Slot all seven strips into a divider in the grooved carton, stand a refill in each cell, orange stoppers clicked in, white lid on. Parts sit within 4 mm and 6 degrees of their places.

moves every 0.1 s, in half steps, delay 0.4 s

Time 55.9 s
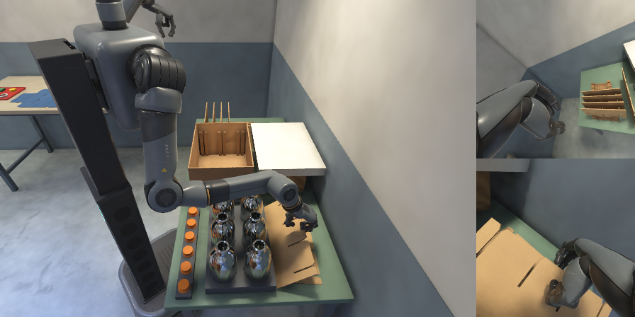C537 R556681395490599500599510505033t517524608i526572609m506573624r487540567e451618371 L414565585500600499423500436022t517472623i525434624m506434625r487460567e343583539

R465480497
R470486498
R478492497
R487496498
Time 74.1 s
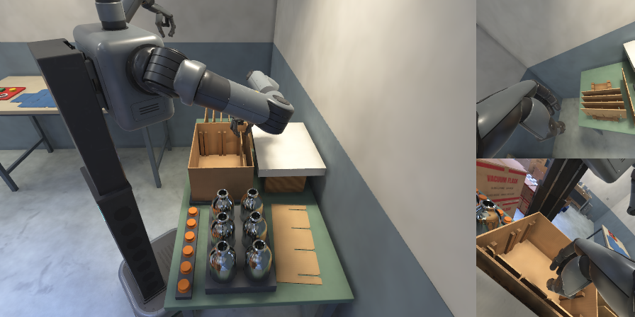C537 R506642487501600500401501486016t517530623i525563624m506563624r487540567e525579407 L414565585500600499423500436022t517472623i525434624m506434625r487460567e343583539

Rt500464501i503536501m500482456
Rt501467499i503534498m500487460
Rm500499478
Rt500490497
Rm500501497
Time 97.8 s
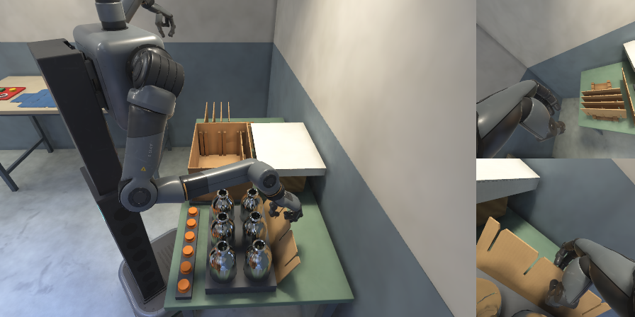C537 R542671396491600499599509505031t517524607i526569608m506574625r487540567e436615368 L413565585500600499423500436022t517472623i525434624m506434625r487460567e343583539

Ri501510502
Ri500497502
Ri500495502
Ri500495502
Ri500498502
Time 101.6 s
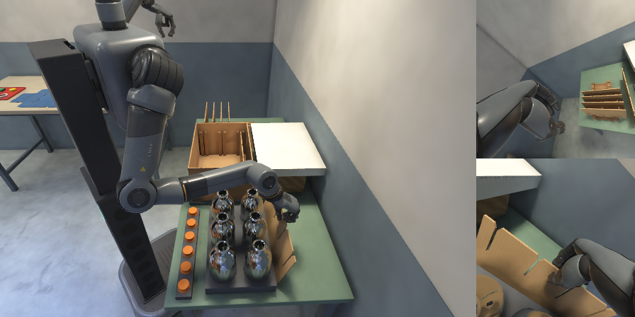C537 R541673396491600499599509506000t519541624i524557624m506556624r487540567e436614366 L413565585500600499423500436022t517472623i525434624m506434625r487460567e343583539

Rt503517491i499488495m500489494
hold
hold
hold
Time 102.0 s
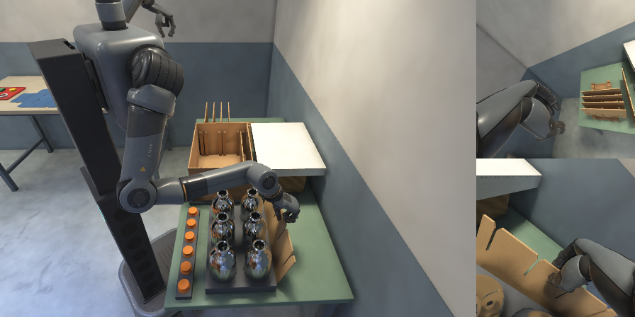C537 R541673396491600499599509506000t519539623i524554624m506555623r487540567e436614366 L413565585500600499423500436022t517472623i525434624m506434625r487460567e343583539

hold
R506488498
R515474495
R530464489
R540464488i500497498m500499499
R541468490m500499499
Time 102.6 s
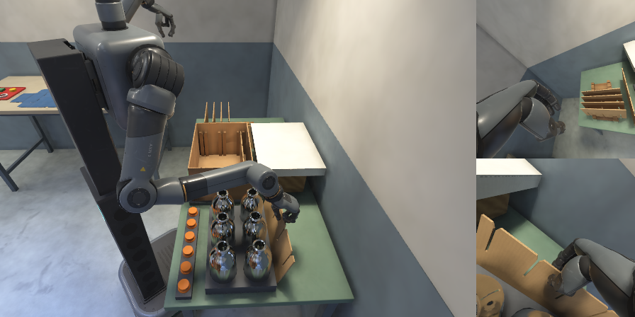C537 R541673396491600499599509506000t519538622i524553623m506553622r487540567e436614366 L413565585500600499423500436022t517472623i525434624m506434625r487460567e343583539

R533476493i499495497
R520486495t502515494i499489495m500495497
R506494498t501513495m500492496
Rm500490495
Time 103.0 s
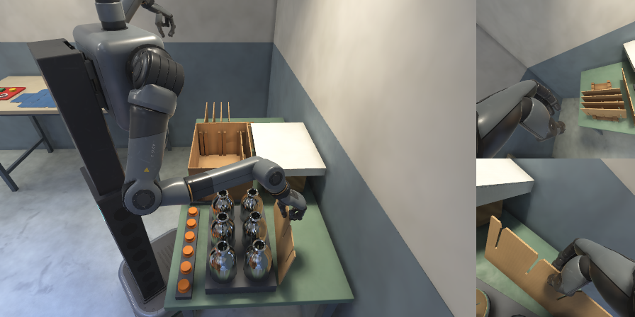C537 R547666394491600499599509506000t519538622i524554624m506552622r487540567e441614364 L413565585500600499423500436022t517472623i525434624m506434625r487460567e343583539

hold
R500496500
R500482500
R500464500499502498500
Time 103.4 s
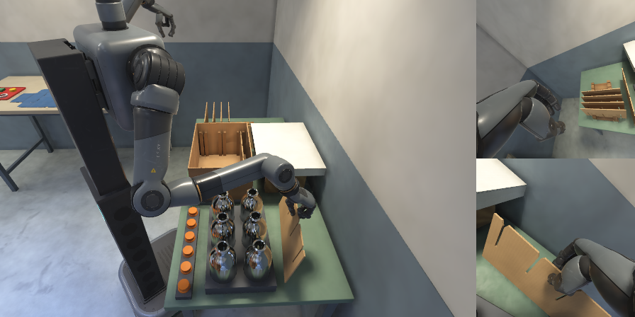C537 R551663393491600499599509505000t520539622i524555623m506553622r487540567e446614363 L414565585500600499423500436022t517472623i525434624m506434625r487460567e343583539

R500438500501502496500
R498418501501500496500
R498406501501500496500
R500402500501500496500
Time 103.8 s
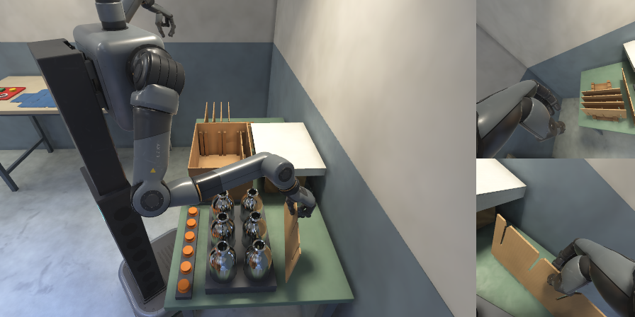C537 R552661393491600499599509506000t520538622i524554623m506551621r487540567e446614363 L414565585500600499423500436022t517472623i525434624m506434625r487460567e343583539

R502400499501500496500
R500400500501500496500
R500406500501500496500e532488482
R501416502
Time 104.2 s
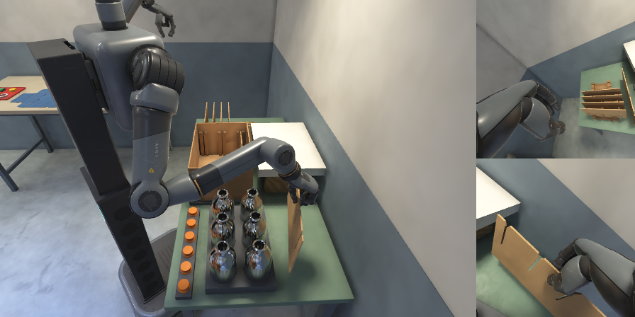C537 R551645393495600500600506505000t520538622i524554623m506551621r487540567e446612361 L413565585500600499423500436022t517472623i525434624m506434625r487460567e343583539

R500436500499500498500
R500458500
R500480500
hold
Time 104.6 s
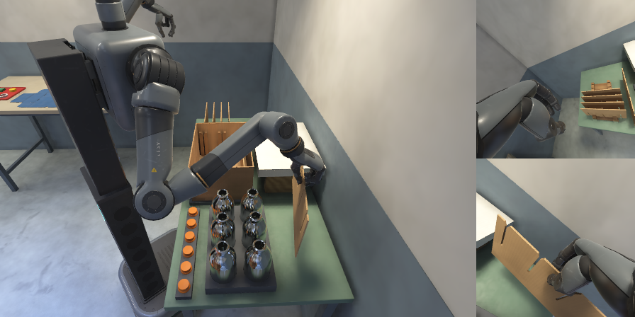C537 R551623393498600500600502505000t520538622i524554623m506551621r487540567e452610357 L414565585500600499423500436022t517472623i525434624m506434625r487460567e343583539

R500500500
hold
hold
B500500496
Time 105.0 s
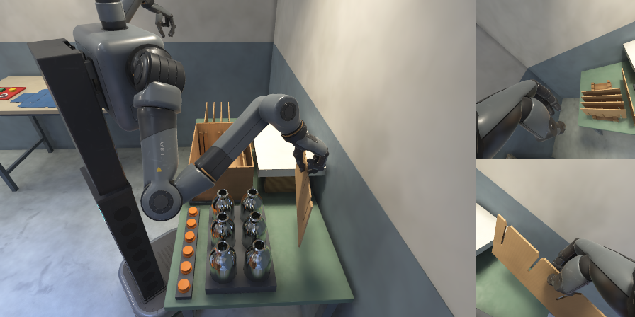C537 R551613393499600500600501505000t520538622i524554623m506551621r487540567e457610356 L414565585500600499423500436022t517472623i525434624m506434625r487460567e343583539

B500500490
B500500481
B500500473
R501500497 L502500499 B500500466
L504500499 B500500460
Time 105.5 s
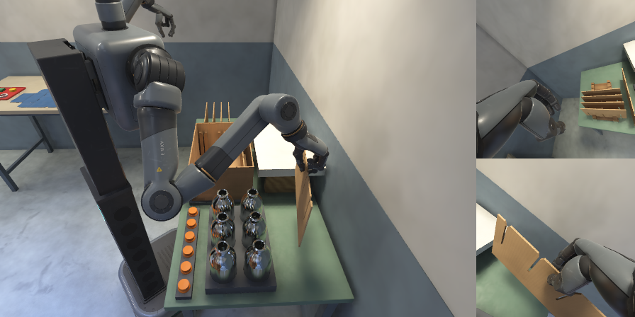C537 R551613393499600500600501505000t520538622i524554623m506551621r487540567e457609356 L414565585500600499423500437022t517472623i525434624m506434625r487460567e343583539

R499500498 B500500453
B500500447
B500500442
R499500498 B500500437
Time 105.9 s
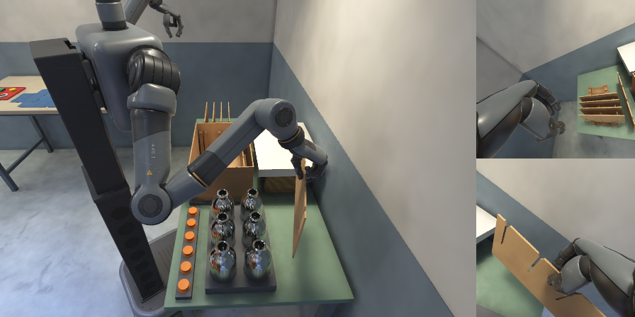C537 R548613382499600500600501497000t520538622i524554623m506551621r487540567e451609353 L425565584500600499418500442022t517472623i525434624m506434625r487460567e351583544

B500500432
B500500428
L502500499 B500500424
B500500420
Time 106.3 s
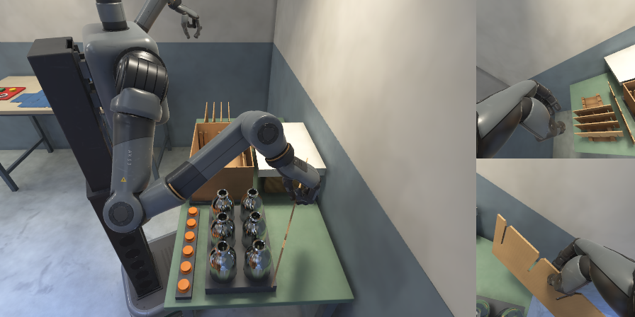C537 R538613361499600500598501482000t520538622i524554623m506551621r487540567e438609347 L448565580500600499410500456022t517472623i525434624m506434625r487460567e369582551

R499500498 B500500417
L499498498 B500500417
B500500416
B500500415
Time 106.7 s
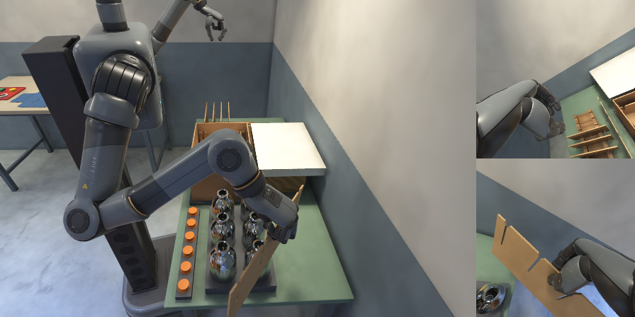C537 R520613334499600500592501461000t520538622i524554623m506551621r487540567e418609342 L478565567500600499403500476022t517472623i525434624m506434625r487460567e395582556

R498498501499500498500 B500500415
B500500417
B500500418
R500500500 B500500420
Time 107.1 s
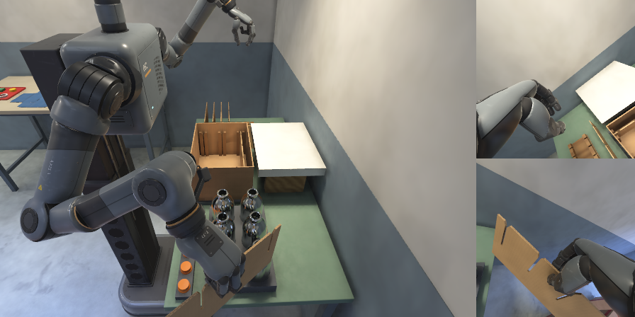C537 R492614309499600500580501440000t520538622i524554623m506551621r487540567e395609342 L509565545500600499400500500022t517472623i525434624m506434625r487460567e426582556

B500500423
B500500427
B500500431
R501500502 B500500436
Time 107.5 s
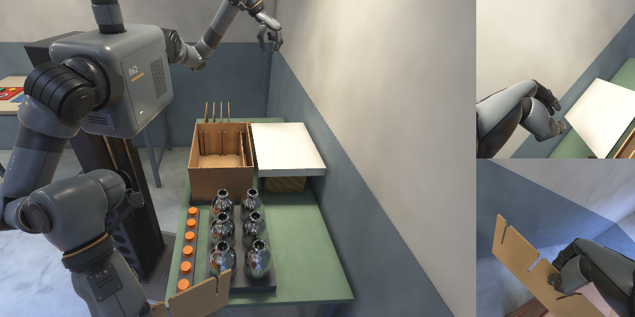C537 R458613292500600500562500422000t520538622i524554623m506551621r487540567e373610348 L534565516499600499403500525022t517472623i525434624m506434625r487460567e455582547

B500500442
L499500503 B500500449
B500500455
R502498499 B500500461
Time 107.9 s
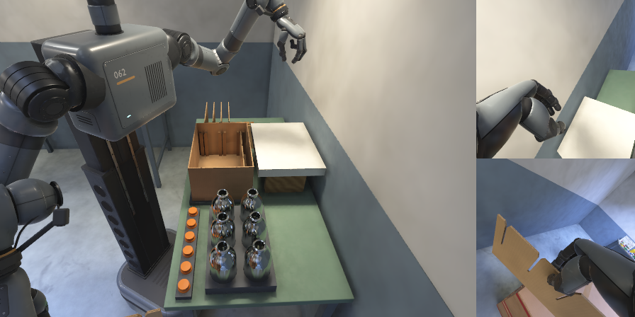C537 R425613284500600500543500410000t520538622i524554623m506551621r487540567e355610358 L549565486499600500411500546022t517472623i525434624m506434625r487460567e479582533

B500500467
L501500502 B500500475
B500500482
R503500501 L499500504 B500500490
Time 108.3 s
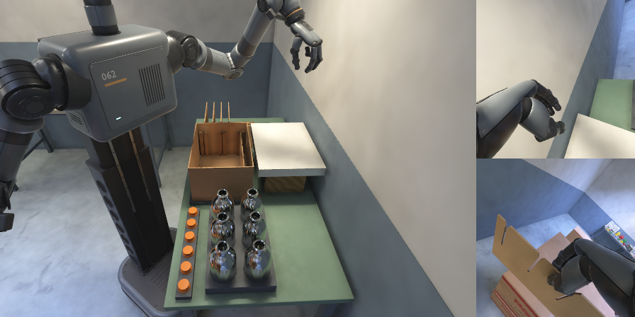C537 R401614283500600500528500404000t520538622i524554623m506551621r487540567e343610367 L555565462499600500420500560022t517472623i525434624m506434625r487460567e494582520

hold
B498500507
B496500517
B493500529
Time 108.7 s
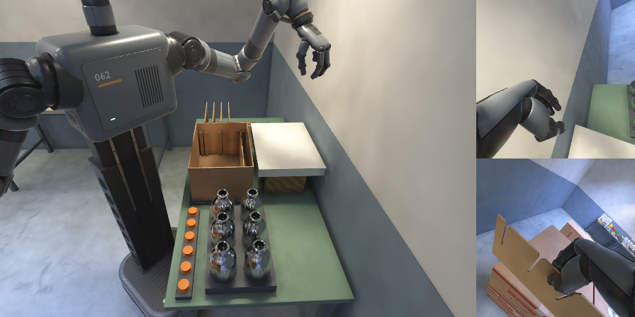C537 R389613284500600500521500402000t520538622i524554623m506551621r487540567e338610372 L557565450499600500425500566022t517472623i525434624m506434625r487460567e501582513

R501498502 B491499539
L498500505 B488499547
B486499554
L499500503 B484499560
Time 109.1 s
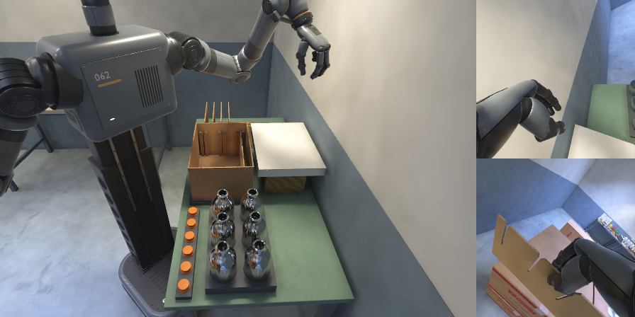C537 R391614284500600500522500402000t520538622i524554623m506551621r487540567e338610372 L557565452499600500424500565022t517472623i525434624m506434625r487460567e499583515

R500500500500498500500 B483499567
B482499572
B481498577
L499498503 B480498579
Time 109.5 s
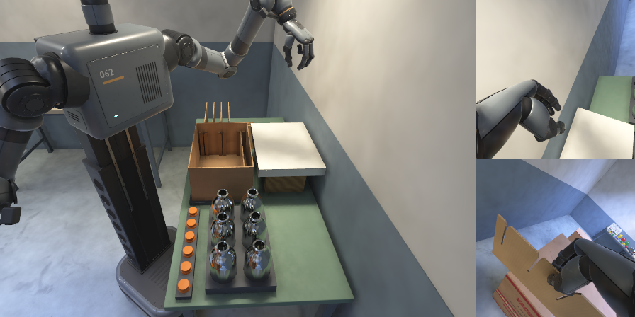C537 R407613287500600500535500406000t520538622i524554623m506551621r487540567e343610366 L549565476499600500416500554022t517472623i525434624m506434625r487460567e483583529

B479498580
B479498579
L497500499 B480498579
R500500500 B481498576
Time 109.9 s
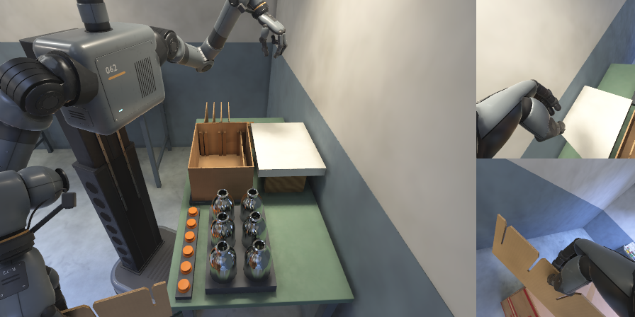C537 R433614295500600500555500416000t520538622i524554623m506551621r487540567e353610359 L530565510499600499406500535022t517472623i525434624m506434625r487460567e455583548

L501500497 B482498571
B483498566
R499500498 B485499560
B487499551
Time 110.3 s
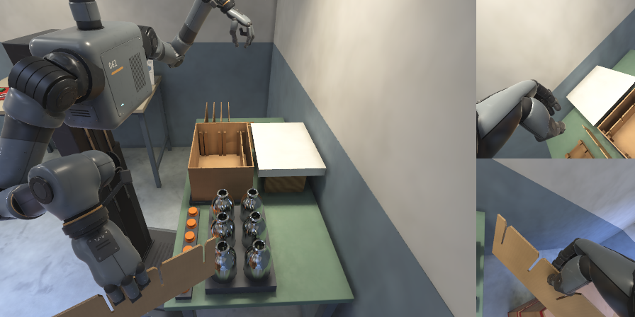C537 R458613311500600500573500432000t520538622i524554623m506551621r487540567e365610353 L500565544500600499401500511022t517472623i525434624m506434625r487460567e418583562

B489499544
R501502497 L503500497 B491499536
B493499526
R499500498 L504500499 B496499515
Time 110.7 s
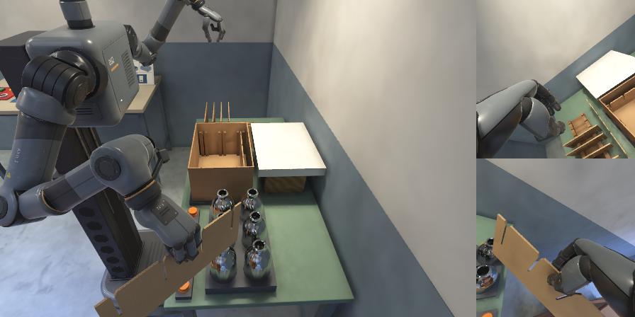C537 R476613328500600500586500449000t520538622i524554623m506551621r487540567e377610351 L469565565500600499400500491022t517472623i525434624m506434625r487460567e386583566

R499500498500502500500 L504500499
hold
hold
hold
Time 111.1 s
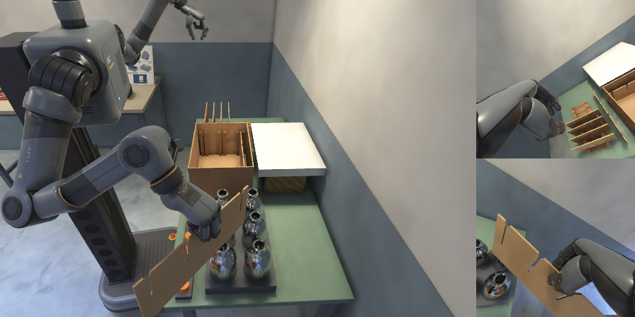C537 R484613339500600500591500458000t520538622i524554623m506551621r487540567e383610351 L451565573500600499402500480022t517472623i525434624m506434625r487460567e368583565

hold
R499498503 B500500500
R509500518500498500500
R521500537500494500500
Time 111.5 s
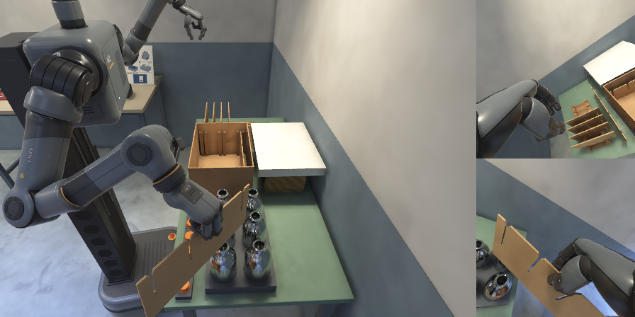C537 R484614339500600500591500458000t520538622i524554623m506551621r487540567e383610351 L451565573500600499402500479022t517472623i525434624m506434625r487460567e367583565

R539500563500490500500
R549500585500488500500
R557500603500484500500
R560500610502482499500
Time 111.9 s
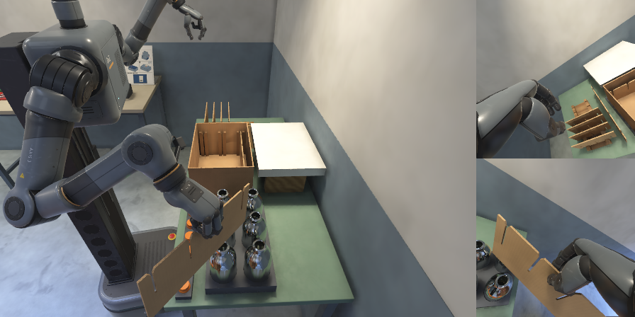C537 R485613341500600500591500459000t520538622i524554623m506551621r487540567e384610351 L450565573500600499402500479022t517472623i525434624m506434625r487460567e367583565

R554500619502482499500
R544500620500482500500
R533500624500482500500
R519500627502482499500
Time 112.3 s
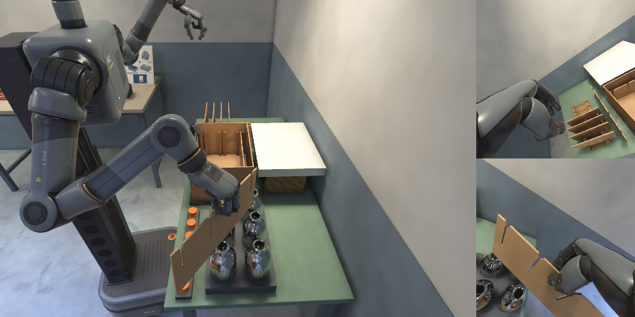C537 R495614358500600500594500467000t520538622i524554623m506551621r487540567e395611349 L450565573500600499402500479022t517472623i525434624m506434625r487460567e367583565

R505498628502482499500
R492498628502482499500
R481500627502484499500
R472500624502484499500e544506542
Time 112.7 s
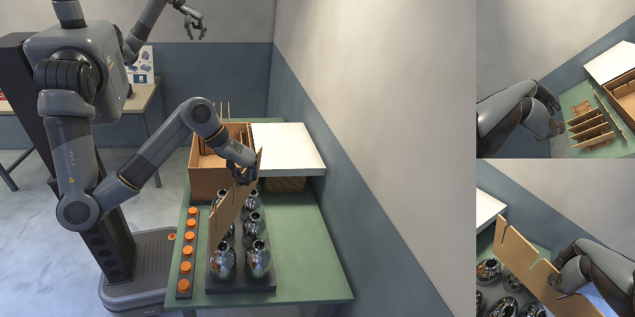C537 R505614384500600499598500480000t520538622i524554623m506551621r487540567e413612352 L450565573500600499402500479022t517472623i525434624m506434625r487460567e367583565

R465498625503484501500
R463498623503482501500
R465500623502482499500
R465500623500482500500
